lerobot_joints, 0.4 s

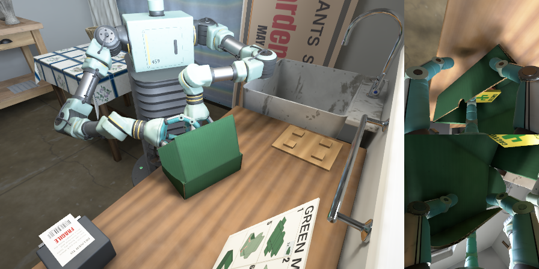R joints 39 36 -39 105 -101 39 57, 571 -40 930, 46 88 -12, -86 47 18, 57, tips 0 -35 147, 31 18 146, -34 20 147. L joints 83 18 -92 114 -148 109 147, 457 21 820, 26 -1 -97, 6 100 1, 67, tips 0 41 146, 36 -21 147, -36 -21 146. Torso joints 281. Base. Camera 1100 -219 1362, -74 29 -60, 37 93 0
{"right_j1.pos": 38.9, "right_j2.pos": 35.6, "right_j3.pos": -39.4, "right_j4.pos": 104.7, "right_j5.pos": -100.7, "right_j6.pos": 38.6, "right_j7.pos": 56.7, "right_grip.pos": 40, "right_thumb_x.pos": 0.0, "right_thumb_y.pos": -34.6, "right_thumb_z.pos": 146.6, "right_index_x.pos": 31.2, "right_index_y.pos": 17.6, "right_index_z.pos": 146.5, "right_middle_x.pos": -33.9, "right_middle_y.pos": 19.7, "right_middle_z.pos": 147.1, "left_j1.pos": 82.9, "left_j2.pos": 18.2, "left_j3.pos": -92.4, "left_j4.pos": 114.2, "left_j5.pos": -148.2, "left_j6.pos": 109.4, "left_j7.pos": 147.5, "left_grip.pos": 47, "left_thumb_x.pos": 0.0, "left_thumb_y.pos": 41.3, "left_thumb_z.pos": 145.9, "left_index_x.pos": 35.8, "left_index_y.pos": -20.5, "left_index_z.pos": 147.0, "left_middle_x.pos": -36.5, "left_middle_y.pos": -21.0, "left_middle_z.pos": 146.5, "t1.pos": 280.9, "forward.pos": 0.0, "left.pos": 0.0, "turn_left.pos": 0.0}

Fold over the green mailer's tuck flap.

{"right_j1.pos": 46.0, "right_j2.pos": 38.2, "right_j3.pos": -41.4, "right_j4.pos": 106.5, "right_j5.pos": -104.0, "right_j6.pos": 46.1, "right_j7.pos": 67.4, "right_grip.pos": 32, "right_thumb_x.pos": 0.0, "right_thumb_y.pos": -37.6, "right_thumb_z.pos": 146.6, "right_index_x.pos": 31.8, "right_index_y.pos": 17.6, "right_index_z.pos": 146.9, "right_middle_x.pos": -15.9, "right_middle_y.pos": 8.5, "right_middle_z.pos": 141.1, "left_j1.pos": 83.0, "left_j2.pos": 18.3, "left_j3.pos": -92.4, "left_j4.pos": 114.4, "left_j5.pos": -148.1, "left_j6.pos": 109.4, "left_j7.pos": 147.3, "left_grip.pos": 37, "left_thumb_x.pos": 0.0, "left_thumb_y.pos": 41.3, "left_thumb_z.pos": 147.0, "left_index_x.pos": 35.7, "left_index_y.pos": -21.3, "left_index_z.pos": 146.8, "left_middle_x.pos": -26.5, "left_middle_y.pos": -18.0, "left_middle_z.pos": 145.4, "t1.pos": 280.8, "forward.pos": 0.0, "left.pos": 0.1, "turn_left.pos": 0.0}
